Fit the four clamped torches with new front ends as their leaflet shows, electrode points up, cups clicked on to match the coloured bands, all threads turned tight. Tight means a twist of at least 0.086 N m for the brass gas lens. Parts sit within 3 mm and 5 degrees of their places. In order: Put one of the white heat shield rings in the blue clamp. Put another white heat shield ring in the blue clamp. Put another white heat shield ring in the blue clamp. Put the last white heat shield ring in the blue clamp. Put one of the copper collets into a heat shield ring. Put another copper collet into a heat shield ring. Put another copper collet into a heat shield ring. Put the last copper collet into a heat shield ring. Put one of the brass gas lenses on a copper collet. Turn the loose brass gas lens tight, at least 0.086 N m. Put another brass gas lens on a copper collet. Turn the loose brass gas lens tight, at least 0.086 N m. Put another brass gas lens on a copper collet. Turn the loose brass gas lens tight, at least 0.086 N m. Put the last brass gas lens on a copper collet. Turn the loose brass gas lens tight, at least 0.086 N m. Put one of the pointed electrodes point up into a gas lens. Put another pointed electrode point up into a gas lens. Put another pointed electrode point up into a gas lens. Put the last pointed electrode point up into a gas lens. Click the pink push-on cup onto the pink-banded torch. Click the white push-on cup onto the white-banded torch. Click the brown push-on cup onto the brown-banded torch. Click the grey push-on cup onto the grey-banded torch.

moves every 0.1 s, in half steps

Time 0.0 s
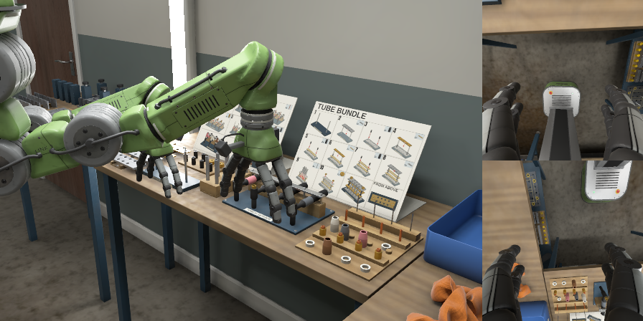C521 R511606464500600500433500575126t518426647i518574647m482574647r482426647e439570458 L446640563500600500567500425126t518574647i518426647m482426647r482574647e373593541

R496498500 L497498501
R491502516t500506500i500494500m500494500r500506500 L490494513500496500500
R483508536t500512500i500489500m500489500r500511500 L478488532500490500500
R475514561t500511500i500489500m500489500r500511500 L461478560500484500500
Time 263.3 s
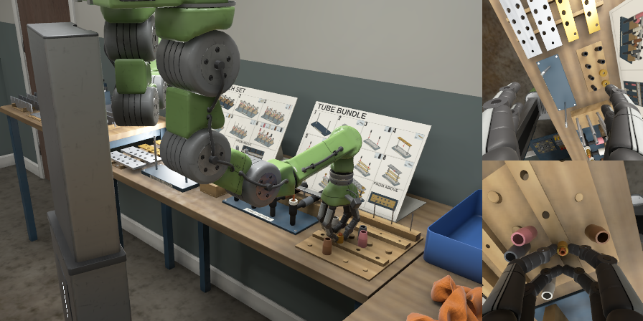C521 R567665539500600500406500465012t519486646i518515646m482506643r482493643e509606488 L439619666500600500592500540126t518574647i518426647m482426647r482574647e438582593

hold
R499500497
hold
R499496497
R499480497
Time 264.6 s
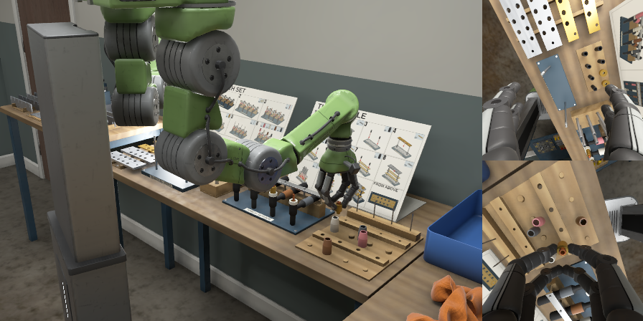C521 R565642542500600501408501462012t519486646i518515647m482506643r482493643e510598490 L439619666500600500592500540126t518574647i518426647m482426647r482574647e438582593

R467466516500432500500
R466480510499412502500
R468486507500404500500
R471490506500400500500
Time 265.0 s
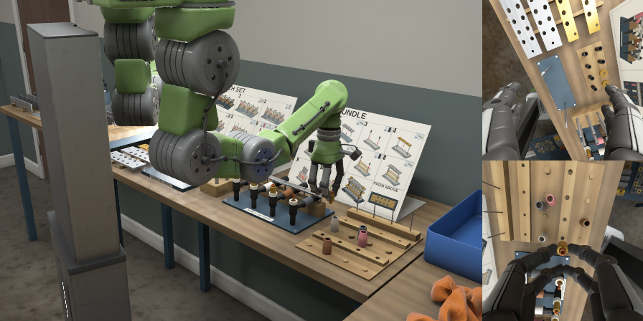C521 R558638545500600500447501415012t519486646i518515647m482506643r482493643e507593490 L439619666500600500592500540126t518574647i518426647m482426647r482574647e438582593

R470492508500398500500
R472494509500398500500
R472496511500400500500
R473496514500400500500
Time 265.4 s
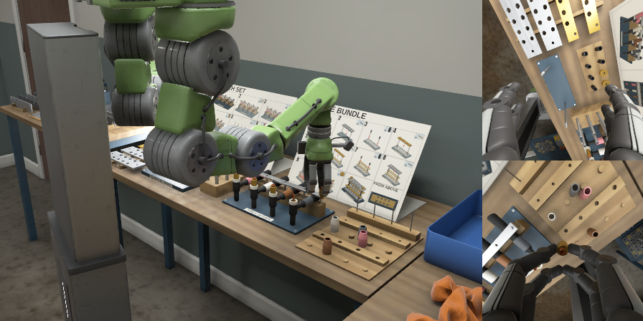C521 R552637547500600500516500401012t519486646i518515647m482506643r482493643e504590489 L439619666500600500592500540126t518574647i518426647m482426647r482574647e438582593

R473496514500400500500
R475496515500400500500e494494506
R478496517500400500500e497496510
R481496521502400501500
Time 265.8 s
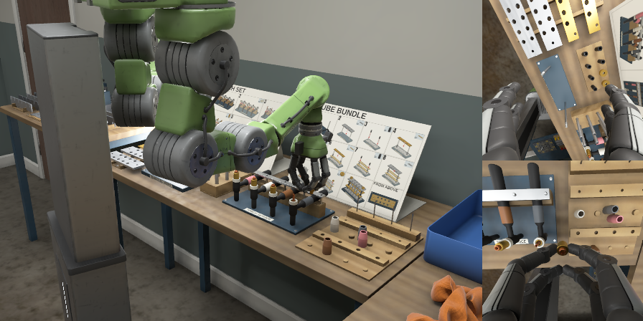C521 R547637551500600500577500436012t519486646i518515647m482506643r482493643e502588490 L439619666500600500592500540126t518574647i518426647m482426647r482574647e438582593

R482496522502402501500
R488498516500412500500e502494513
R496496511500422500500
R498500508500434500500
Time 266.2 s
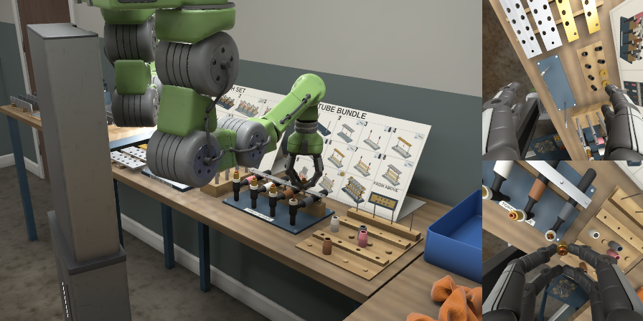C521 R546636555500600500600500491012t519486646i518515647m482506643r482493643e502586492 L439620666500600500592500540126t518574647i518426647m482426647r482574647e438582593

R493508512502456501500
R488516512501476498500e497480505 Le499502502
R490512508501490498500
R495506501
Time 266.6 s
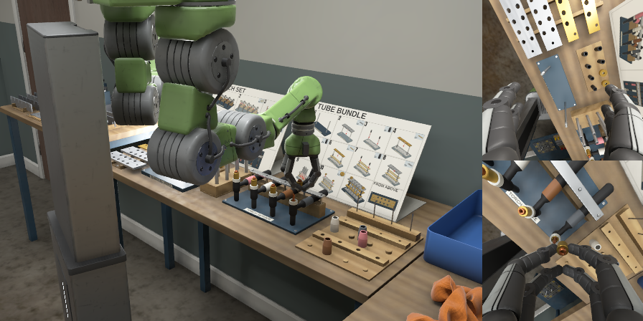C521 R544639558500600500600500508012t519486646i518515647m482506643r482493643e502582493 L439619666500600500592500540126t518574647i518426647m482426647r482574647e438582593

R497504498
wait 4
R499498497
hold
hold
R498500496
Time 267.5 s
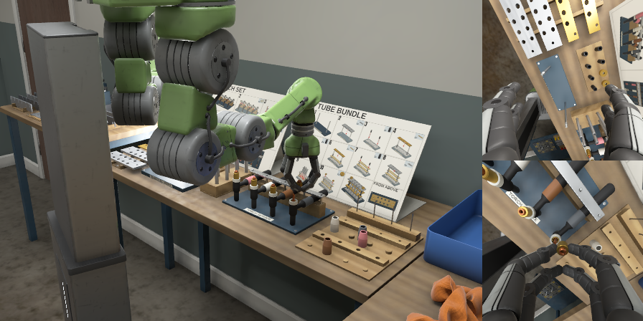C521 R544639558500600500600500508012t519486646i518515647m482506643r482493643e502583493 L439619666500600500592500540126t518574647i518426647m482426647r482574647e438583593

R484502495e495512497
R474508494e488518493
R478512494e491520495 Le501500503
R491514495
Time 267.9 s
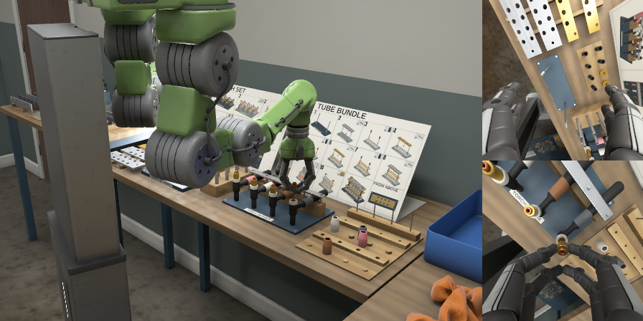C521 R540641557500600500600500508012t519486646i518515647m482506643r482493643e500586491 L439619666500600500592500540126t518574647i518426647m482426647r482574647e438583593

R499518497
R501522498
R501522498
R499522497t500509497i500485494
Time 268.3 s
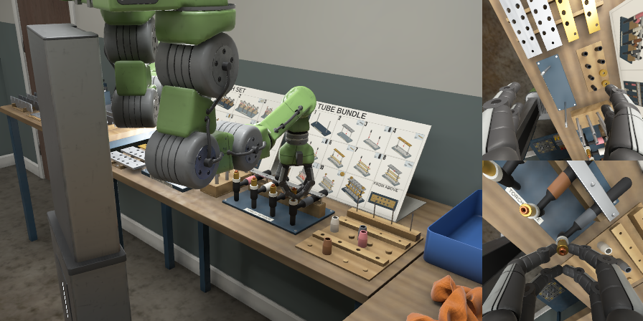C521 R540646557500600500600500508012t519486646i518515647m482506643r482493643e500588491 L439619666500600500592500540126t518574647i518426647m482426647r482574647e438583593

R498514496
hold
hold
hold
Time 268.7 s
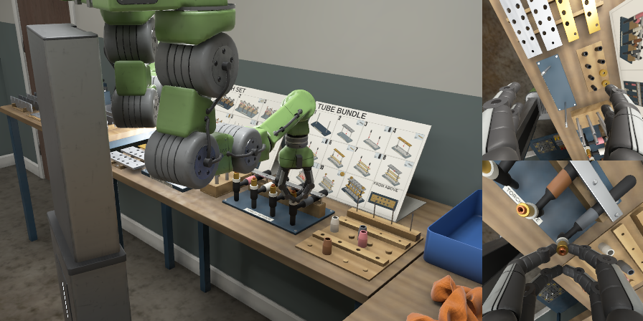C521 R540647557501600500600499508012t519486647i518514646m482506643r482493643e500589491 L439619666500600500592500540126t518574647i518426647m482426647r482574647e438583593

R492500498499548502500t500511496i500483493m500493497r500507497
R484500500499598502500t500516493i500477489m500487493r500513493
R482502503500624500500r500514493
R483502506500626500500t500517493i500476489m500486493r500514493
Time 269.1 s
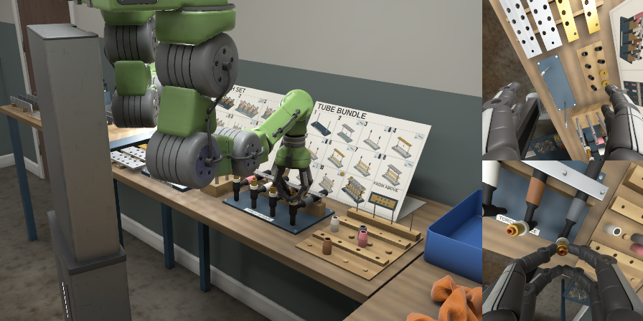C521 R538647558500600500589500455012t519486647i518514646m482505643r482494643e499592491 L439619666500600500592500540126t518574647i518426647m482426647r482574647e438583593

R485500510500626500500
R489502514500626500500
R494502515500626500500
R498500515500626500500
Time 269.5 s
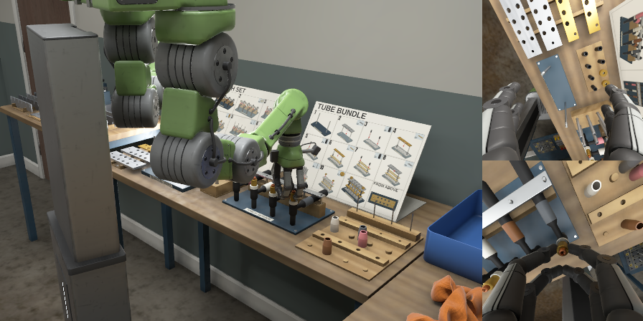C521 R536647561500600500521500402011t518487647i518514646m482505643r482494643e499596494 L439619666500600500592500540126t518574647i518426647m482426647r482574647e438583593

R502502515500626500500
R505502515500626500500
R509502512502626501500
R513500510502626501500
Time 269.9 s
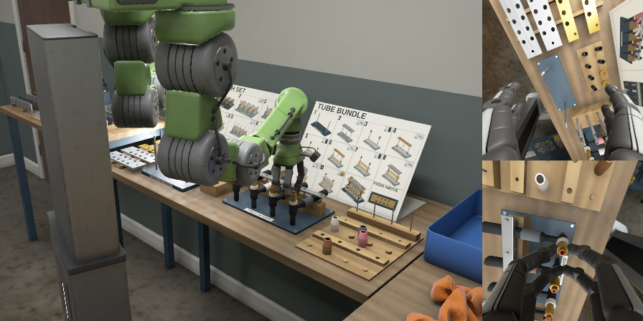C521 R537647565500600500437500422011t518487647i518514646m482505643r482494643e501599497 L439620666500600500592500540126t518574647i518426647m482426647r482574647e438583593

R517502507500626500500
R517502503500626500500e511504513
R519502500500626500500
R519502495502626501500
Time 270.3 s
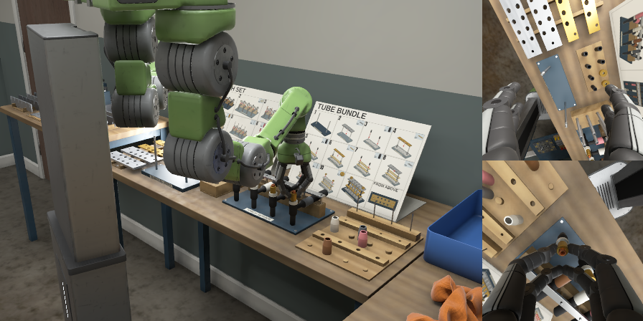C521 R540647566500600500400500499011t518487647i518514646m482505643r482494643e503601500 L439619666500600500592500540126t518574647i518426647m482426647r482574647e438583593

R518500490502626501500
R515502486500626500500
R515502483500626500500
R510502480500626500500
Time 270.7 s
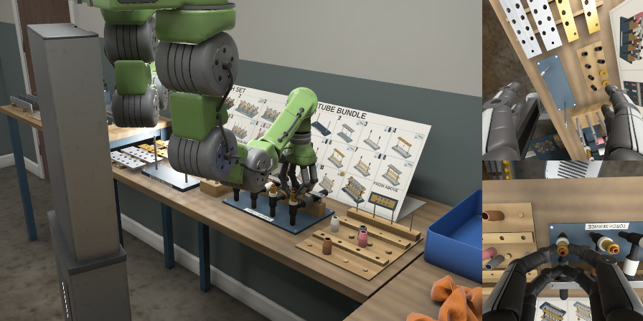C521 R544647565500600500437500577011t518487647i518514646m482505643r482494643e505604500 L439620666500600500592500540126t518574647i518426647m482426647r482574647e438583593

R506502478500626500500
R502502478500624500500
R497502477500624500500
R494502478500626500500
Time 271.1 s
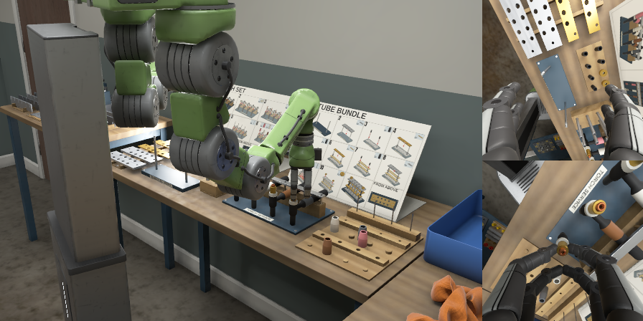C521 R544647561500600500509500600011t518487647i518514646m482505643r482494643e505608499 L439619666500600500592500540126t518574647i518426647m482426647r482574647e438583593

R489502479500626500500e492512486
R485502482500626500500e489508487
R483502485500626500500
R483502490500618500500t500513494i500482492m500490495r500511495
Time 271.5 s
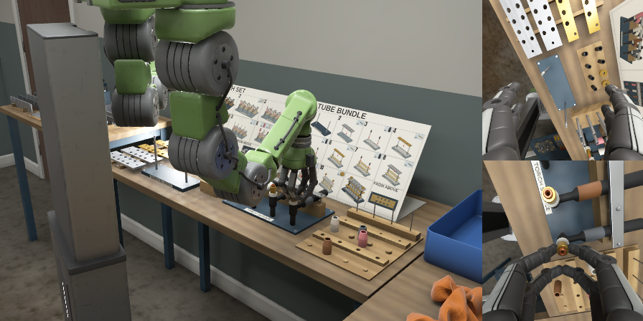C521 R542647558500600500583500556011t518487647i518514646m482505643r482494643e503611496 L439620666500600500592500540126t518574647i518426647m482426647r482574647e438583593

R488502493500576500500t500504499i500493498m500496499r500504499
R496502495500530500500t500499500i500501500m500501500r500499500
R499502497i500501500m500501500r500499500
Rt500498500i500502500m500502500r500498500
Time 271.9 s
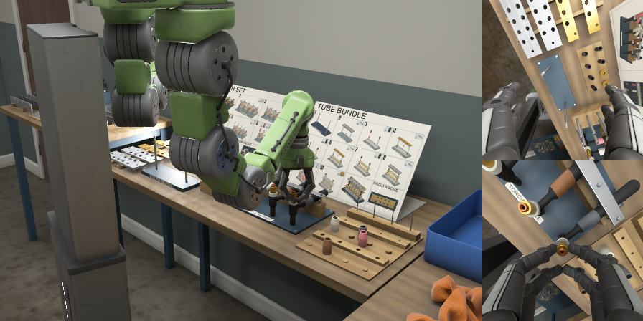C521 R541648557500600501599500514015t518485647i518516647m482507644r482492644e503612495 L439620666500600500592500540126t518574647i518426647m482426647r482574647e438583593

Rt500498500i500502500m500502500r500498500
Rt500495499i500504499m500506500r500495500
Ri500503500m500509502r500493502
Rt500498500m500509502r500492502
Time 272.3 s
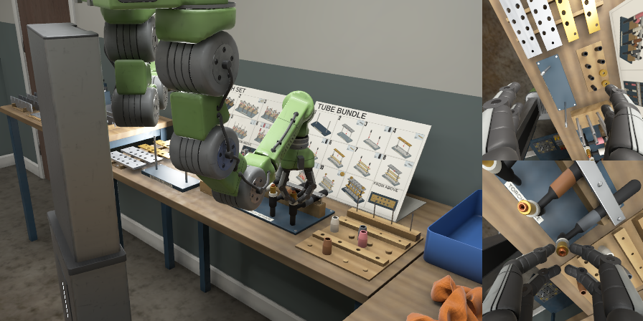C521 R541648557500600500599500514023t518481646i518519646m482512644r482488644e503612496 L439619666500600500592500540126t518574647i518426647m482426647r482574647e438582593

Rm500507502r500494502
R499498497500492500500r500496501
R505498499500452500500r500497501
R513498501500406500500
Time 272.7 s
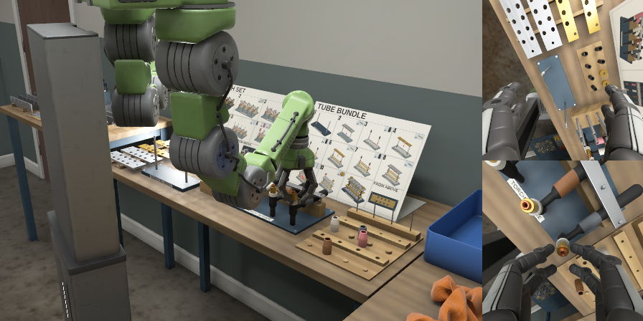C521 R541648558500600500598500519023t518481647i518520647m482518646r482482646e503612496 L439619666500600500592500540126t518574647i518426647m482426647r482574647e438582593

R516500505500380500500m500501501
R513500510500376500500
R509498512500376500500
R507498516500376500500
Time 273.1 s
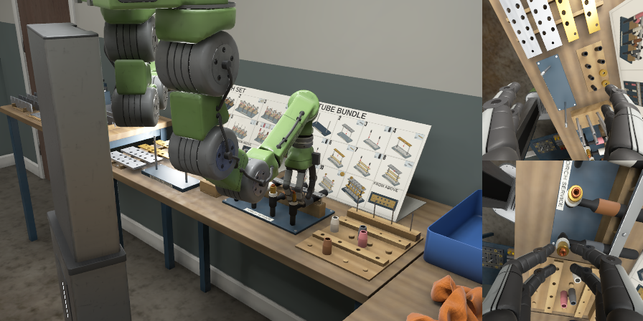C521 R544648560500600500543500590023t518481647i518520647m482519647r482481646e505608498 L439619666500600500592500540126t518574647i518426647m482426647r482574647e438582593

R502498515501376498500
R497498517503374499500
R494498515500374500500
R492498514500376500500
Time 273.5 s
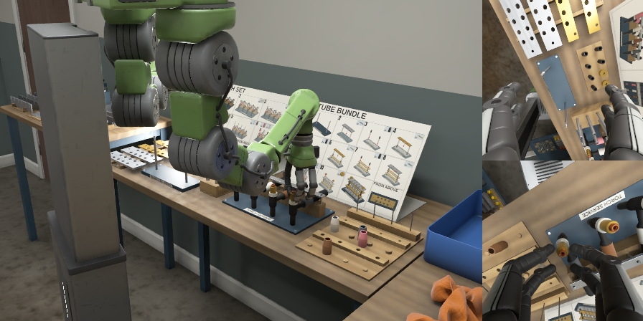C521 R544648564500600500457500590023t518481647i518520647m482519647r482481646e505605500 L439619666500600500592500540126t518574647i518426647m482426647r482574647e438582593

R488498512500376500500
R483498509500376500500
R481498505500376500500
R479500499500376500500
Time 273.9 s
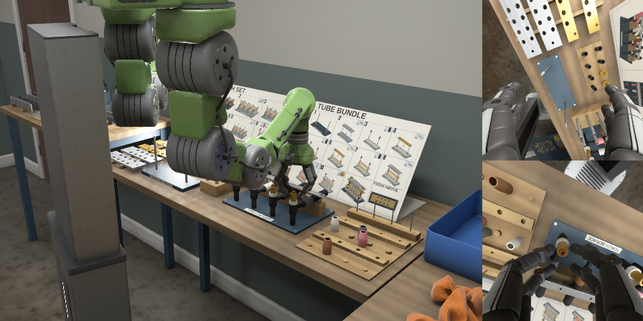C521 R541648566500600500403500524023t518481647i518520647m482519647r482481646e504601500 L439620666500600500592500540126t518574647i518426647m482426647r482574647e438582593

R481500496500376500500
R481500493502374501500
R483498490502374501500
R486498485500376500500
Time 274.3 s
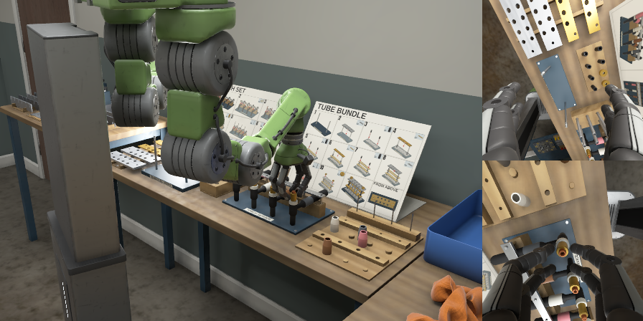C521 R537648565500600500420500440023t518481647i518520647m482519647r482481646e502599498 L439619666500600500592500540126t518574647i518426647m482426647r482574647e438582593

R488498481500376500500
R491498480500376500500
R495498481500374500500
R499500478500374500500
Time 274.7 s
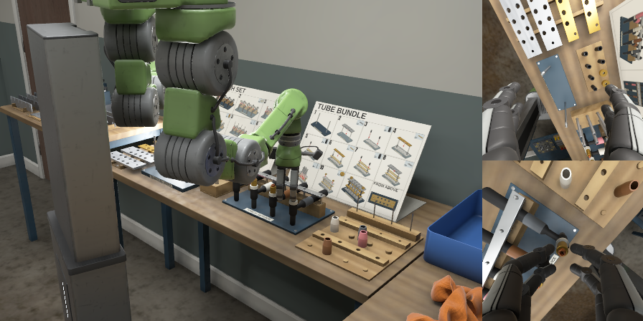C521 R536648562500600500495500400023t518481647i518520647m482519647r482481646e500596495 L439619666500600500592500540126t518574647i518426647m482426647r482574647e438582593

R503500479500374500500
R507500481500376500500
R510498483500376500500
R514498485500376500500
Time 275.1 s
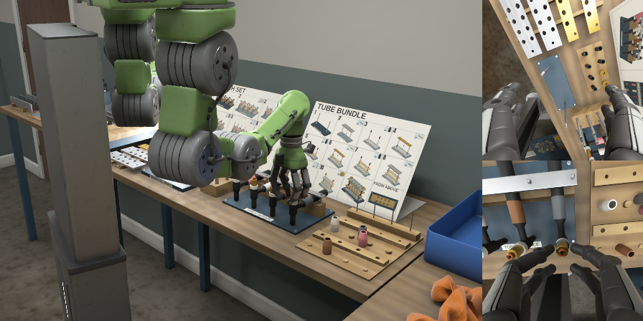C521 R537648559500600500574500433023t518481647i518520647m482519647r482481646e499593492 L439619666500600500592500540126t518574647i518426647m482426647r482574647e438582593

R516498489500374500500
R517500491500384500500t500503500i500497500m500496500r500502500
R510500494502424501500t500505500i500495500m500495500r500504500e504476500 Le499502502
R505498496500470500500t500505500i500495500r500505500
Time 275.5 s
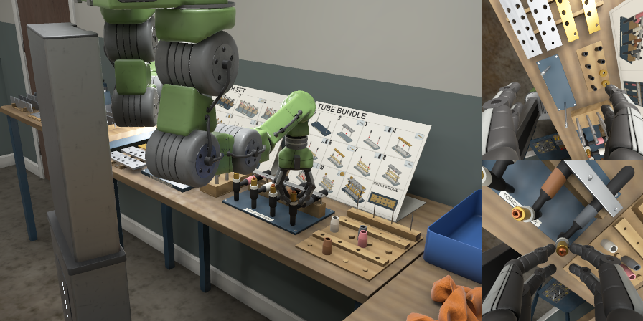C521 R540648557500600500600500499021t518482647i518519647m482518647r482482646e500589491 L439620666500600500592500540126t518574647i518426647m482426647r482574647e438583593

R499498497500494500500t500503499i500496499m500495499r500504499
R499500497t500508497i500490496m500489496r500510497
Rt500512495i500484493m500484493r500515494
Rt500510496i500485494m500488495r500511495
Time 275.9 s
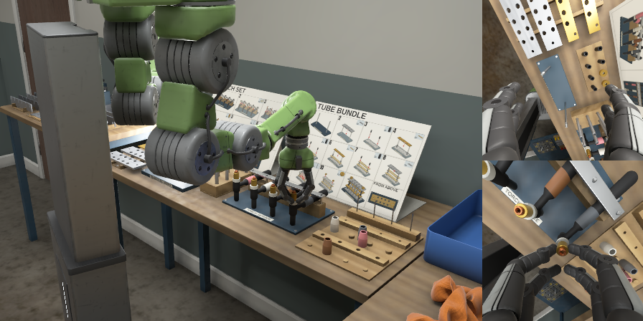C521 R540648557500600500600500505013t518486646i518515646m482506644r482492644e500588491 L439620666500600500592500540126t518574647i518426647m482426647r482574647e438583593

Ri500487496m500494498r500506498
Rt500507498i500490497m500498500r500502500
R498498496501508498500t500506498i500493497m500500501r500499500
R492498498501550498500t500504499i500494498m500502501r500498501
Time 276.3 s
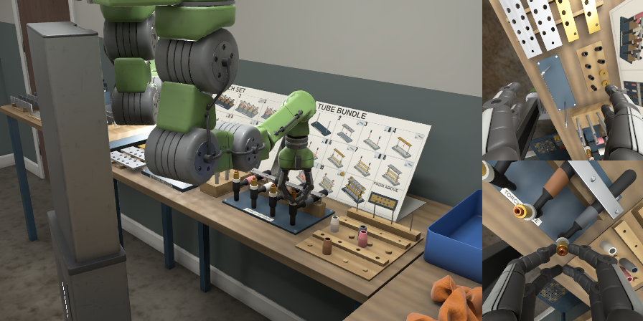C521 R540648557500600500600500500013t518486647i518515646m482506644r482492644e500588491 L439619666500600500592500540126t518574647i518426647m482426647r482574647e438583593

R486498501500594500500t500504499i500495499m500503501r500497501
R482500503502620501500t500503499i500496499m500503501r500497501
R483500509502626501500i500497499m500503501r500497501
R487500511500626500500t500503499i500497499m500503501r500497501
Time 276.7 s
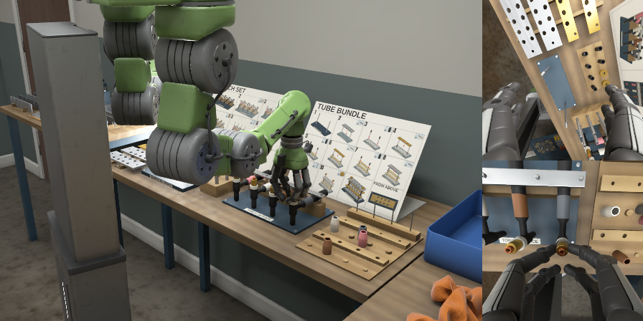C521 R537648559500600500567500426014t518485647i518515647m482509645r482489645e499592491 L439619666500600500592500540126t518574647i518426647m482426647r482574647e438583593

R489500514500626500500i500498499
R494500515500626500500t500502499
R498500515500626500500m500502500r500499500
R502500515500626500500
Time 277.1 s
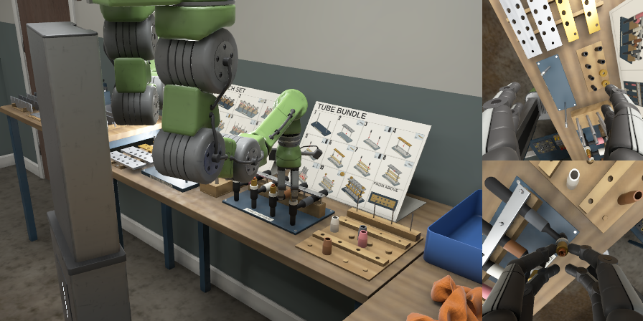C521 R536648563500600500485500401015t518485647i518515647m482511646r482487646e500596494 L439620666500600500592500540126t518574647i518426647m482426647r482574647e438583593

R505498515500626500500t500503499i500497499m500499500
R509498512502626501500t500506498i500493498m500496499r500504499
R513500510502626501500t501508498i500491497m500493498r500507498
R515500506500626500500r500506498
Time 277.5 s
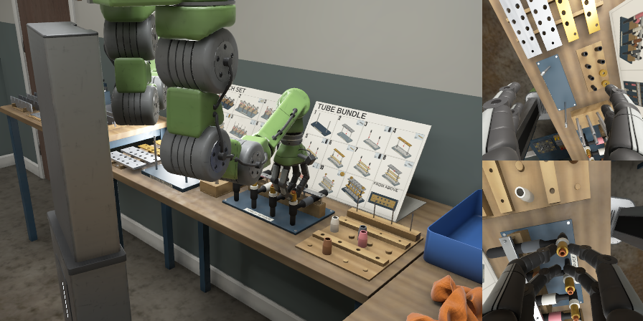C521 R538648566500600500414500450013t518486647i518515646m482507645r482491645e502599498 L439619666500600500592500540126t518574647i518426647m482426647r482574647e438583593

R517498503500626500500t500505498i500493498m500498499r500502499
R519500500500626500500t500504498i500495498m500502500r500498500
R517500494500624500500t500503499i500496499m500503501r500497501
R517498491500624500500i500497499m500503501r500497501
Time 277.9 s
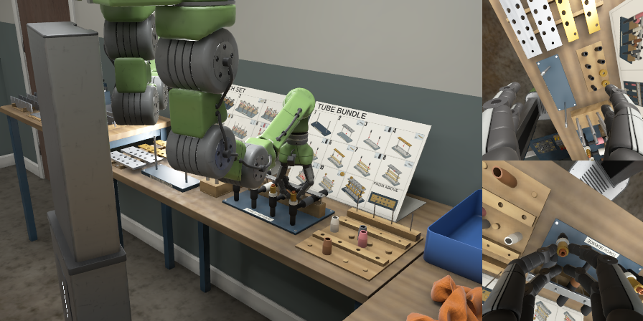C521 R542648566500600500406500535014t518485647i518515647m482508645r482490645e504602500 L439619666500600500592500540126t518574647i518426647m482426647r482574647e438583593

R514498488500626500500t500502499m500503501r500497501
R514500485500626500500i500497499r500497501
R510500483500624500500m500502501
R506500478500626500500
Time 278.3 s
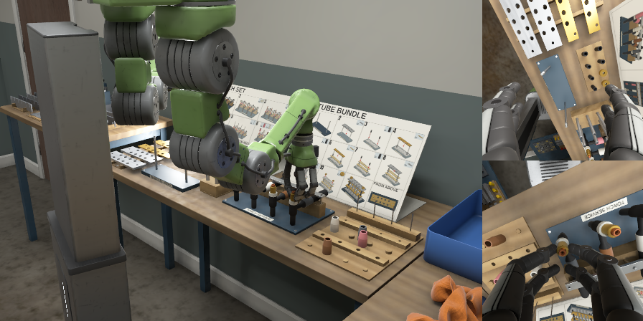C521 R544648563500600500468500595014t518485647i518515647m482511646r482487646e505605500 L439619666500600500592500540126t518574647i518426647m482426647r482574647e438583593

R502498478500626500500t500504498i500494498m500498499r500502499
R497498477500624500500t500505499i500493498m500496499r500504499
R494500478500624500500t500505498i499492497m500496498
R491500480500626500500t501506498i499490496m500496498r500505498
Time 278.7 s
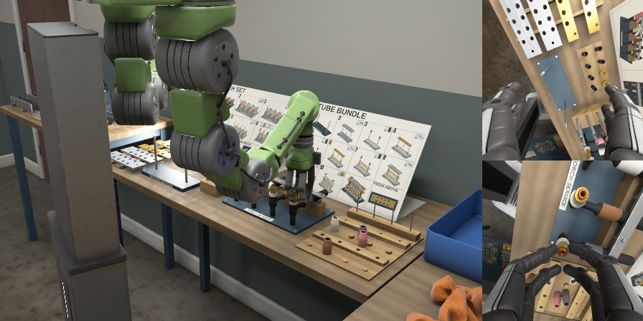C521 R544648559500600500553500585013t518486646i518515647m482508644r482490645e504609497 L439620666500600500592500540126t518574647i518426647m482426647r482574647e438583593

R487500483500626500500t501504498i499492497m500499499r500501499
R483498485500626500500t500503499i499494499m500501501r500499501
R483498490500618500500t500502499i500496499m500502501r500498501
R489500496500576500500t500501500i500499500m500501500r500500501
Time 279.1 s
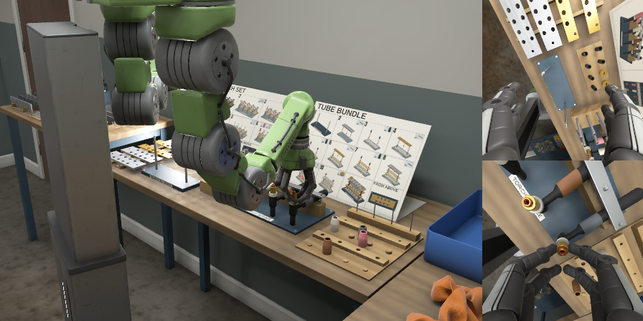C521 R541648557500600500599500516014t519485647i518515647m482508645r482490645e503612495 L439619666500600500592500540126t518574647i518426647m482426647r482574647e438583593

R495500497t500499500i500500499m500500499r500501499
Ri500501499m500500499r500500499
R499500497500500500500t500499500i500502500m500502500r500498500
Rt500498500i500503500m500503500r500497500
R499498497t500496499i500504500m500504500r500496500
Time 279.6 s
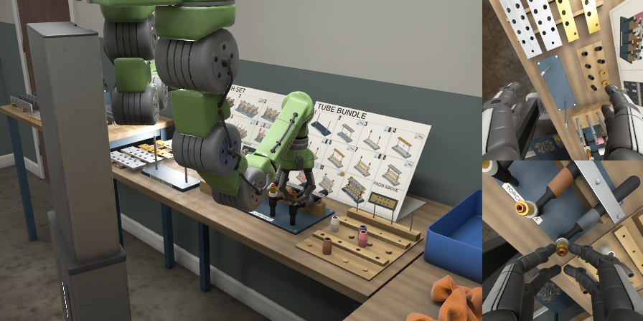C521 R541648557500600500599500511018t519483647i518517646m482509644r482489644e503613496 L439619666500600500592500540126t518574647i518426647m482426647r482574647e438583593

Rt500497500i500502500
Rm500506502r500495501
Rm500506502r500495502
R499498497500492500500m500506502r500495502
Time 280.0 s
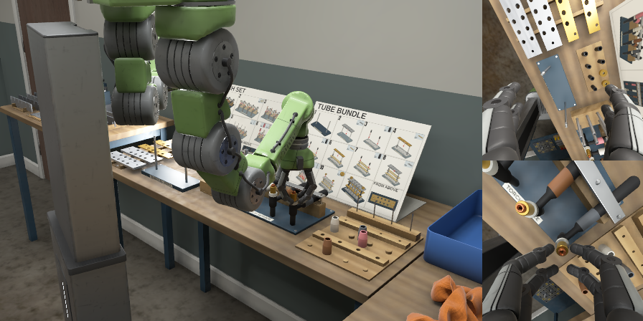C521 R541648557500600500599500511023t519480647i518519646m482515645r482485645e503613495 L439619666500600500592500540126t518574647i518426647m482426647r482574647e438583593

R507498500500450500500
R512500503500406500500m500503501r500498501
R518498506500380500500
R515498509500376500500r500499500
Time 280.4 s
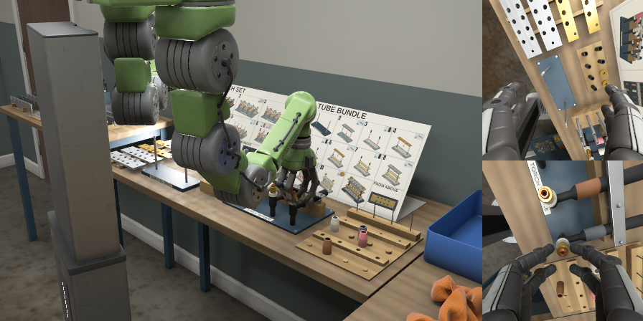C521 R543648558500600500579500561023t519480647i518519646m482519646r482481647e504611496 L439619666500600500592500540126t518574647i518426647m482426647r482574647e438583593

R511498513500374500500
R505498515500374500500
R502498515500374500500
R498498515500374500500
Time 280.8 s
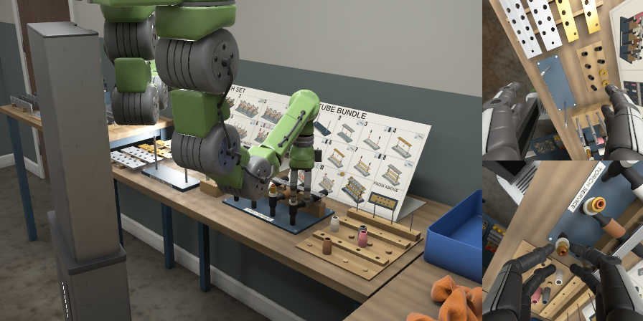C521 R545648562500600500502500600023t519480647i518519646m482519646r482481646e505607499 L439619666500600500592500540126t518574647i518426647m482426647r482574647e438583593

R494500515502376501500
R489500514502376501500
R486498512501374498500
R485496510501374498500
